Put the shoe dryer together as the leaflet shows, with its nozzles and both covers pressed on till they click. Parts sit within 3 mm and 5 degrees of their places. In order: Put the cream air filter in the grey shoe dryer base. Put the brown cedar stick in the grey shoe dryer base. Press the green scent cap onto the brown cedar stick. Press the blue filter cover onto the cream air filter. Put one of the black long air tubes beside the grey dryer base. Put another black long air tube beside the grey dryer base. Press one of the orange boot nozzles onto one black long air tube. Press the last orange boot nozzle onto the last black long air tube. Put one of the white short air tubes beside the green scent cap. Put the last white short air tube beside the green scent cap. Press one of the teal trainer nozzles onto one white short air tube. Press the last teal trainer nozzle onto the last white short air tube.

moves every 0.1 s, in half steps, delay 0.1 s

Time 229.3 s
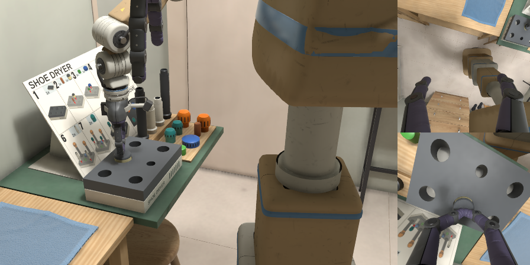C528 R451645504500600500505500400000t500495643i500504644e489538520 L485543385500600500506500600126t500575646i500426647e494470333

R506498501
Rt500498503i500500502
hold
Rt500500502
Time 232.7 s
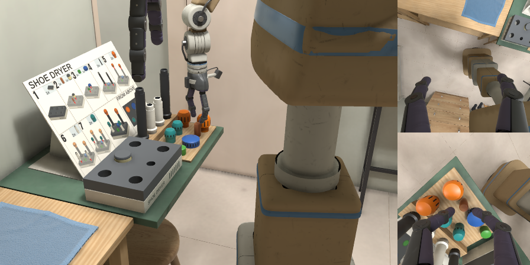C528 R500650566500600500550500413034t500475646i500525646e526530571 L485543386500600500506500600126t500575646i500426647e494470333

R502512498
R502524498
R501526496
R500518498
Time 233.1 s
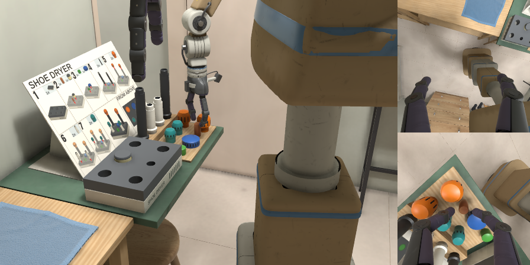C528 R500654566500600500550500413034t500475646i500525646e525533569 L485543386500600500506500600126t500575646i500426647e494470333

R502508498
hold
hold
hold
hold
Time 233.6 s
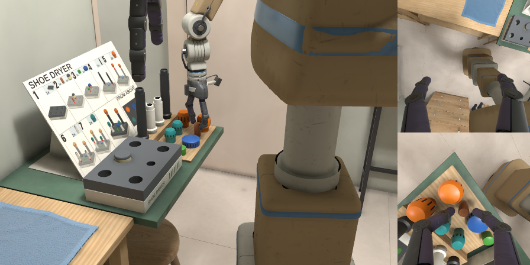C528 R500655566500600500550500413034t500475646i500525646e524535569 L485543386500600500506500600126t500575646i500426647e494470333

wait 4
Rt500505500i500495500
hold
Rt500505500i500495500
Rt500505500i500495500
Rt500505500i500495500
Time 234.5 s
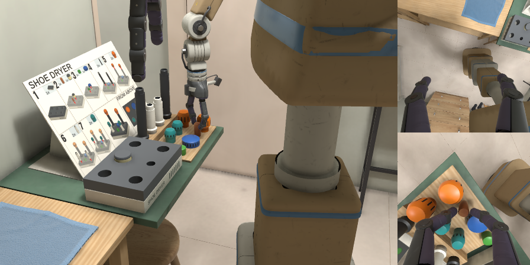C528 R500655566500600500550500413022t500481646i500519647e524535569 L485543386500600500506500600126t500575646i500426647e494470333

Rt500505500i500495500
Rt500503499i500495498
R502498498t500508496i500486494
Rt500514494i500478490
Rt500516493i500477490
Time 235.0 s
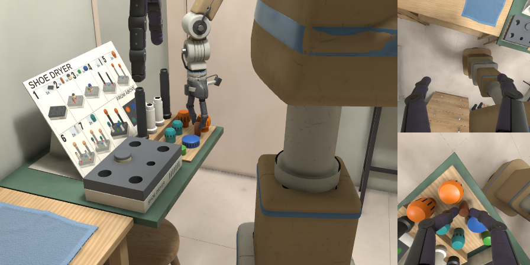C528 R500655566500600500550500413017t500483646i500516646e524535569 L485543386500600500506500600126t500575646i500426647e494470333

R499486496
R499466494
R497452486
R492450475
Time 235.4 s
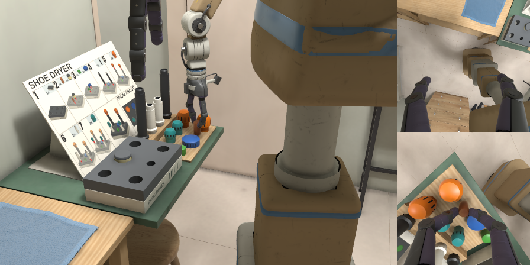C528 R500653565500600500550500413016t500483645i500516646e525533570 L485543386500600500506500600126t500575646i500426647e494470333

R482452455
R471452435
R466456420
R464462412e454494477
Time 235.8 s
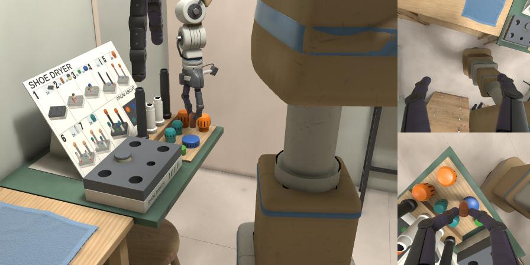C528 R495642554500600500550500413016t500483645i500516646e523527571 L485543386500600500506500600126t500575646i500426647e494470333

R463466408e444500467
R463472406e438500461
R459474400
R459478400
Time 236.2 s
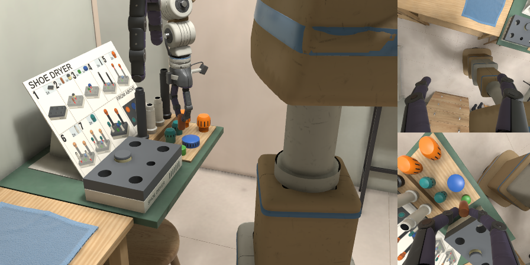C528 R487636535500600500550500413016t500483645i500516646e511527563 L485543386500600500506500600126t500575646i500426647e494470333

R460482404
R461486406
R464488412
R467492417
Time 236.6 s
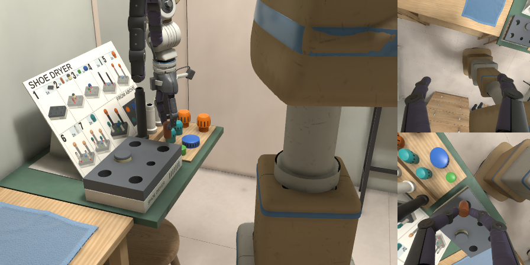C528 R478633515500600500550500413016t500483645i500516646e499530550 L485543386500600500506500600126t500575646i500426647e494470333

R472496428
R476500440498500500500
R481506453
R486514466
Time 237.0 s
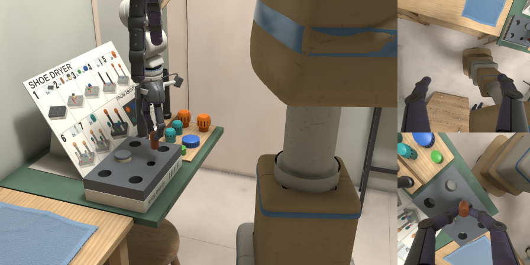C528 R471633501500600500550500413016t500483645i500516646e493532539 L485543385500600500506500600126t500575646i500426647e494470333

R493516479
R498516490
R502514498
R502510502
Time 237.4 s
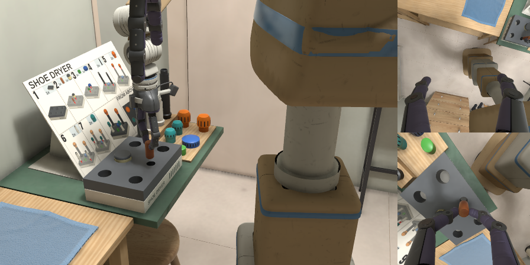C528 R470636497500600500550500413016t500483645i500516646e492535535 L485543385500600500506500600126t500575646i500426647e494470333

R502506502
hold
hold
hold
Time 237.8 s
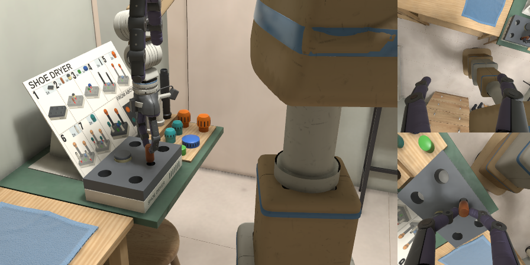C528 R470638497500600500550500413016t500483645i500516646e492535534 L485543385500600500506500600126t500575646i500426647e494470333

hold
hold
R502496502
hold
R502498502
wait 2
R502504502
R502512502
R504514499e497504488
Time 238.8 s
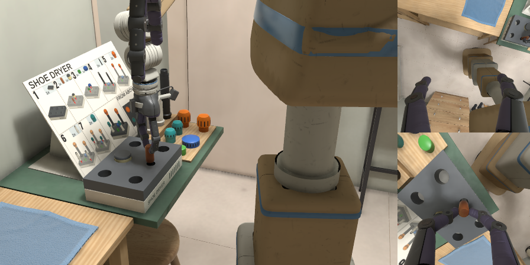C528 R470639497500600500550500413016t500483645i500516646e492536534 L485543385500600500506500600126t500575646i500426647e494470333

R504514499
hold
hold
hold
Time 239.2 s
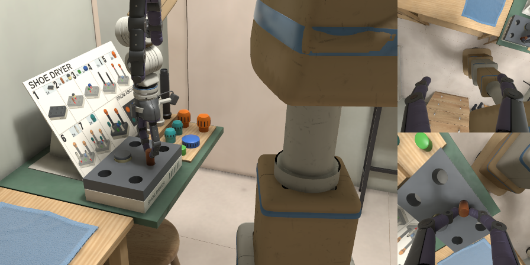C528 R470641497500600500550500413016t500483645i500516646e492537533 L485543385500600500506500600126t500575646i500426647e494470333

R502510500
R502522500
R502524500
R502520500
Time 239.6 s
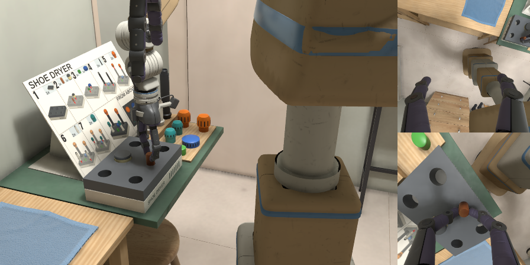C528 R470645497500600500550500413016t500483645i500516646e492539531 L485543385500600500506500600126t500575646i500426647e494470333

R502516500
R502510500500500502500
hold
hold
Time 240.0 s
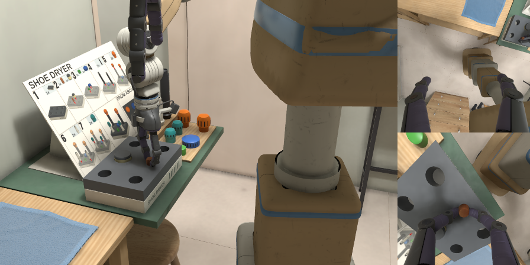C528 R470648497499600500550500413016t500484645i500516646e493541530 L486543385500600500506500600126t500575646i500426647e494470333

hold
Rt500508497i500488496
Rt500499500i500499500
Rt500498500i500502500
Rt500496500i500504500
Rt500494500i500507500
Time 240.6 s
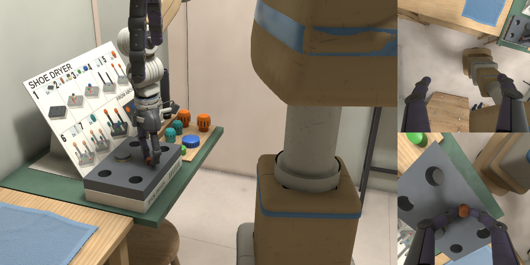C528 R470648497499600500550500413019t500482645i500517646e493541530 L485543385500600500506500600126t500575646i500426647e494470333

R502500502t500492501i500508501
Rt500492501i500508501
Rt500493501i500508501
hold
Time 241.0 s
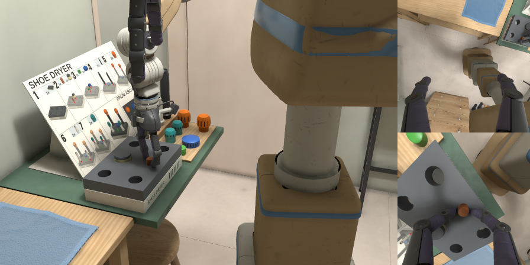C528 R470648497499600500550500413033t500475645i500524646e493541530 L485543385500600500506500600126t500575646i500426647e494470333

Rt500498501i500502501
Rt500507499i500489498
Rt500514496i500479494
Rt500517495i500477492
R504490501t500509497i500486495
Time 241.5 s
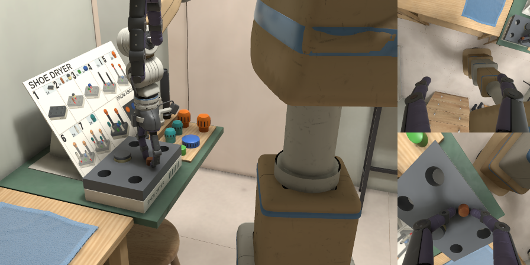C528 R470648497499600500550500413018t500481644i500515644e493541530 L485543385500600500506500600126t500575646i500426647e494470333

R505472503t500501500i500499499
R507462511t500491501i500511502
R511462522500502500500t500489502i500515503
R519470541500506498500t500489502i500515503
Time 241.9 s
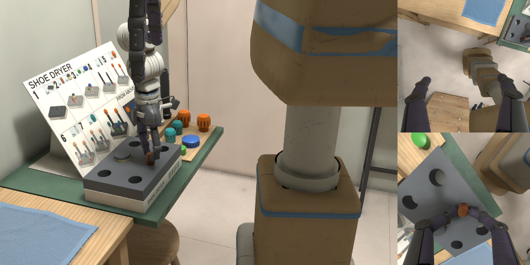C528 R470643498499600500550500413026t500477645i500519645e493537535 L485543385500600500506500600126t500575646i500426647e494470333

R528476559500508500500t500495501i500508501
R535486576500510500500
R540494587500512500500
R543502591500512498500
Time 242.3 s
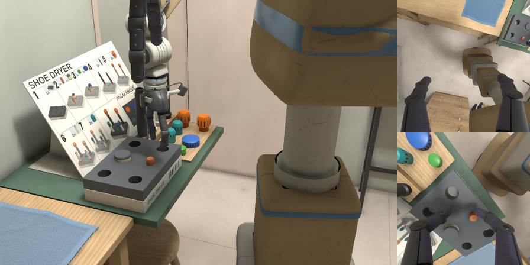C528 R476639512499600500544500410044t500469646i500530646e500534549 L485543386500600500506500600126t500575646i500426647e494470333

R542508589500514498500e546490557
R538516580500512500500e541492546
R532522569500510502500
R527530556500508500500
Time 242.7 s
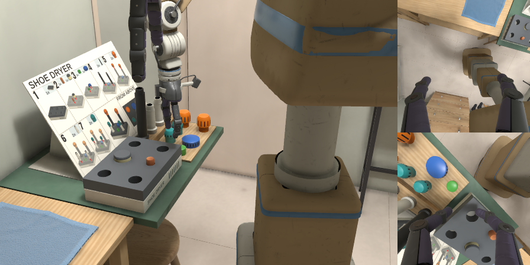C528 R484642529500600500536500407044t500469646i500530646e510532560 L485543386500600500506500600126t500575646i500426647e494470333

R519538541500508500500
R513538524
R508534510
R505528503502502500500
